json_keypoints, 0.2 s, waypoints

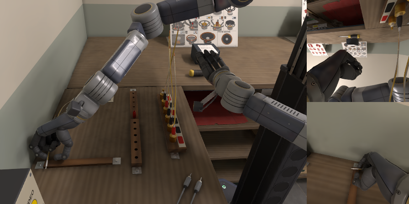R 658 87 15, 15 39 -91, 97 -24 6, 9, tips 18 30 106, 18 64 108, 6 43 74, -10 40 66, -22 39 60. L 197 -150 196, 34 -82 46, 48 57 66, 0, tips 15 -41 123, 22 -51 126, 4 -50 125, -12 -51 122, -27 -53 109. Base. Camera 466 542 493, -14 -82 -56, -99 15 3
{"right": {"points": [639.7, 40.0, 124.3, 643.8, 90.2, 14.5, 671.5, 83.4, 16.1], "thumb": [17.7, 30.1, 106.2], "index": [17.9, 63.9, 108.2], "middle": [6.3, 43.3, 74.2], "ring": [-9.7, 39.7, 66.0], "little": [-21.5, 39.2, 59.7]}, "left": {"points": [156.2, -51.6, 140.1, 201.5, -144.2, 202.3, 191.9, -155.7, 189.0], "thumb": [14.6, -41.3, 123.5], "index": [21.5, -50.9, 125.7], "middle": [4.5, -49.7, 124.6], "ring": [-12.3, -51.1, 121.7], "little": [-27.4, -52.9, 109.4]}, "base": [0.0, 0.0, 0.000]}

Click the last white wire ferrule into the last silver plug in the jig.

{"right": {"points": [640.5, 44.9, 116.5, 646.2, 94.7, 6.5, 674.0, 87.4, 8.4], "thumb": [17.8, 29.8, 106.3], "index": [17.9, 64.0, 108.1], "middle": [6.3, 43.4, 73.6], "ring": [-9.7, 39.9, 65.8], "little": [-21.1, 38.9, 59.7]}, "left": {"points": [156.2, -51.7, 140.1, 201.5, -144.3, 202.3, 191.8, -155.8, 189.0], "thumb": [14.7, -43.6, 122.9], "index": [20.7, -47.7, 124.7], "middle": [4.5, -49.2, 124.4], "ring": [-12.3, -51.3, 121.7], "little": [-27.1, -53.0, 109.3]}}
